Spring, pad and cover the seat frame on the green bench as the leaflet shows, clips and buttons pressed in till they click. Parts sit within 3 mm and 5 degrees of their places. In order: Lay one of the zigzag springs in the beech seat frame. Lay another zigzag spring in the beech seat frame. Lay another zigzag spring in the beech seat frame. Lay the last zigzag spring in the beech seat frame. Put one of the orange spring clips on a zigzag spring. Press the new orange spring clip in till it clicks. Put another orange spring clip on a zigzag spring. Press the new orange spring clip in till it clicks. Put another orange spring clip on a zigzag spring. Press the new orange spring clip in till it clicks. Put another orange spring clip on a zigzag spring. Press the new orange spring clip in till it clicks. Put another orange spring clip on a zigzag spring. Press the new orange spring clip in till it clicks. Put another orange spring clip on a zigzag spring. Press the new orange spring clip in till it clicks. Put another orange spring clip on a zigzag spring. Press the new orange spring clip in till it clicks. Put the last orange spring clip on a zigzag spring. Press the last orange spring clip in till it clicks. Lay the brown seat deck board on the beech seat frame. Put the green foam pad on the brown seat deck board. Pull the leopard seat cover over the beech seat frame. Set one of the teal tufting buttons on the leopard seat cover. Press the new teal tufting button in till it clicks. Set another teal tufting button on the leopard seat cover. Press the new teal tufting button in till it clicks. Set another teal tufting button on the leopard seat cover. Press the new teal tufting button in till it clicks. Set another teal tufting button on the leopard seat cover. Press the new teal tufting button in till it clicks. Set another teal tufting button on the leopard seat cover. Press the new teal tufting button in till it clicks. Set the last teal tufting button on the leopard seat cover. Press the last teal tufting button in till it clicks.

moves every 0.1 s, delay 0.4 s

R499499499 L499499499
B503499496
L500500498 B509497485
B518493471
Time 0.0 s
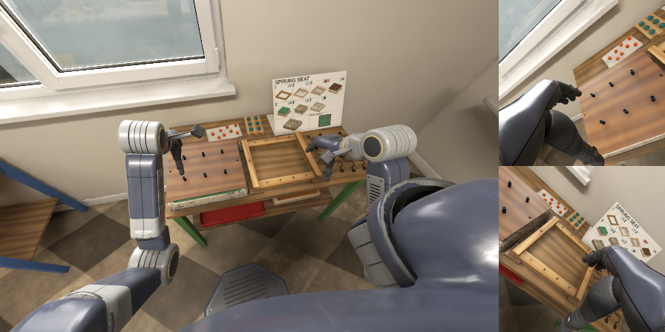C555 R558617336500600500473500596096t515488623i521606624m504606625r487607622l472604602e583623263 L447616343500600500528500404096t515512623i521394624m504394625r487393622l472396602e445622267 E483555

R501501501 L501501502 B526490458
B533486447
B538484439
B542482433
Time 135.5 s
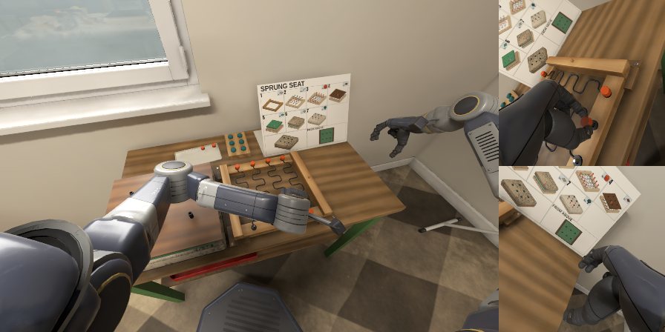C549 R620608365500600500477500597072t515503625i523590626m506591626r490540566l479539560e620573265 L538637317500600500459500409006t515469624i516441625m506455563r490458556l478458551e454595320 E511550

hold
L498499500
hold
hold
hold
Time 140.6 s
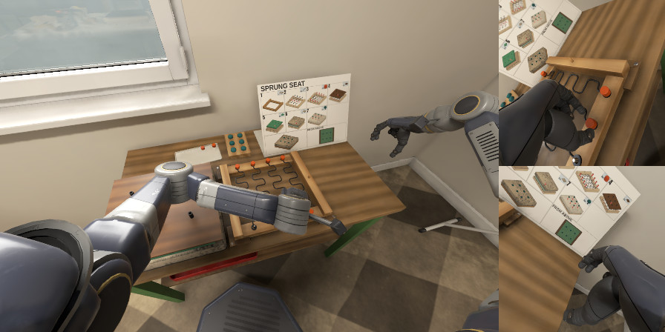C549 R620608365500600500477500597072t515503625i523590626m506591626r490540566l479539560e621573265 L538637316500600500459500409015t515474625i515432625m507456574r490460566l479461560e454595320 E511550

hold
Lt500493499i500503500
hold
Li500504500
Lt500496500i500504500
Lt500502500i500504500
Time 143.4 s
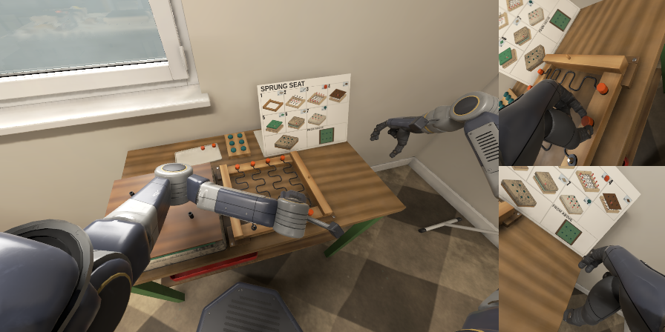C549 R620608365500600500477500597072t515503625i523590626m506591626r490540566l479539560e621573265 L538640316500600500460500409007t515469624i515438625m507456565r491459558l478460553e454596319 E511550

L477484522500503500500i500499500r499499504l500500505e468489505
L468492530500505500500t500501500m499500502r499500504l500500504e454489501
L462498535500506500500r500500504e447492494
L461499536500507500500m500500502r500500502l500500502e448492489
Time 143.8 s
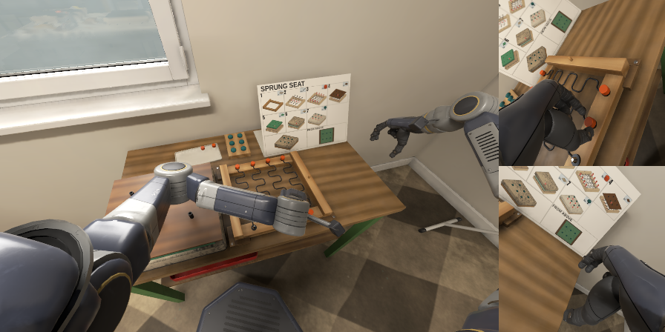C549 R620608365500600500477500597072t515503625i523590626m506591626r490540566l479539560e621573265 L538638316500600500459500409012t515472624i515434625m507456566r491460558l478461553e453595320 E511550

L461499535500507500500m500500502r500500502e452491486
L462499536500507500500m500500502e456491484
L462500536500507500500m500500502e462489484
L461499536500506500500m500500502r500500501e467489484
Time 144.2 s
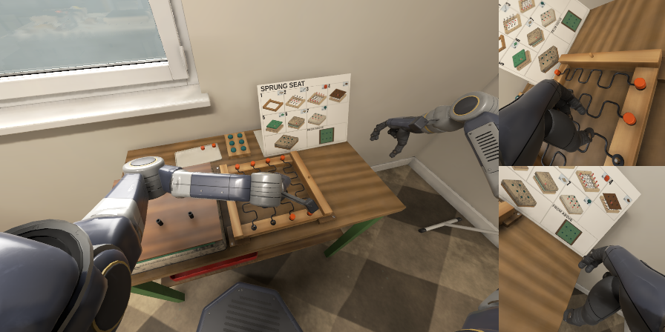C549 R620608365500600500477500597072t515503625i523590626m506591626r490540566l479539560e621573265 L525633330500600500454500411014t515473624i515433626m506456569r490460564l479461558e435591320 E511550

L461499535500506500500m500500502e472488485
L462499536500507500500m500500502e477487488
L462500536500507500500m500500502e483490490
L462499536501507500500e487492492
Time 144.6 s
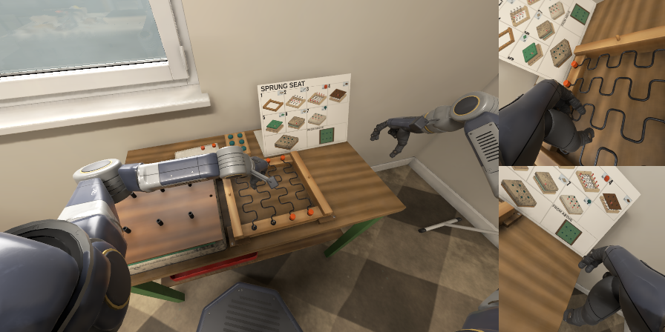C549 R620608365500600500477500597072t515503625i523590626m506591626r490540566l479539560e621573265 L511633345500600500445500417014t515473624i515433626m506456570r490460565l478461559e415587314 E511550

L462499535501507500500e492493495
L462500535500507500500e497497498
L462499536500507500500e501499501
L463499535500507500500e505501505
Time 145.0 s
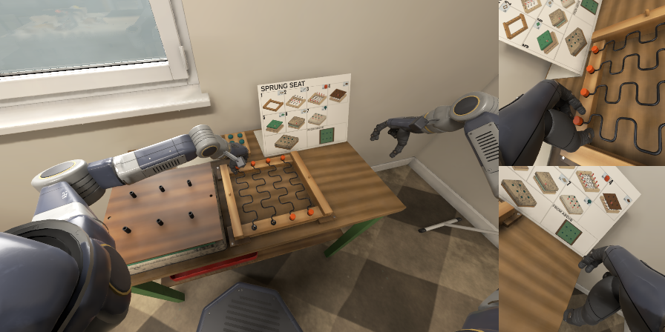C549 R620608365500600500477500597072t515503625i523590626m506591626r490540566l479539560e621573265 L492633363500600499436499423014t515473624i515433626m506456573r490460566l478461559e405581308 E511550

L464500534501507500500e509502508
L466502532501507500500
L470504527500506501500
L474507523500505501500
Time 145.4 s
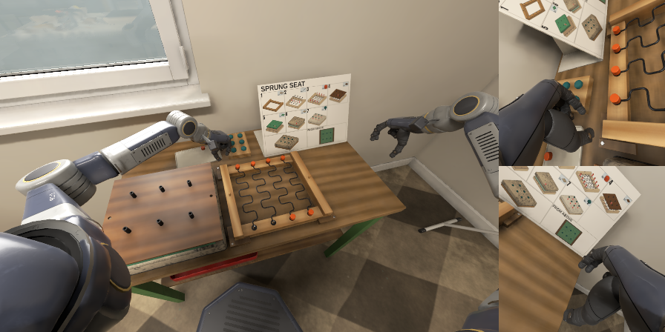C549 R621608365500600500477500597072t515503625i523590626m506591626r490540566l479539560e621573265 L475633380500600500428500430014t515473624i515433626m506456574r490460566l478461559e402580306 E511550

L477508521501504500500
L480510518501503500500
L483510515501503501500
L487508512
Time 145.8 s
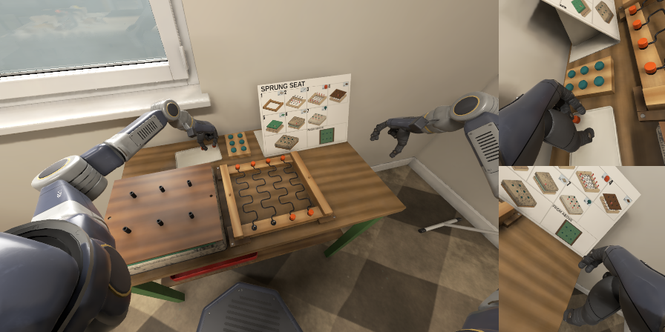C549 R621608365500600500477500597072t515503625i523590626m506591626r490540566l479539560e621573265 L460634395500600499422500438014t515473624i515433626m506456574r490460566l478461559e407580310 E511550

L492504507500501500500
L496501502
hold
hold
